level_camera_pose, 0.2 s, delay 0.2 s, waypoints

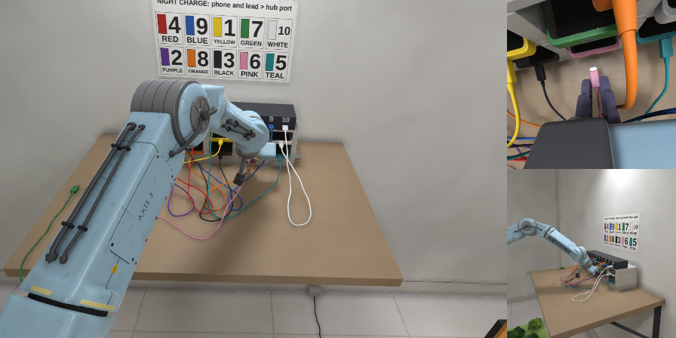R 10 548 856, 0 79 61, 100 0 1, 11. Camera 609, 3 56 83, 100 -5 0
R502637464500579561600500501011

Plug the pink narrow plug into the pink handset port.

R503638465500579561600500501000
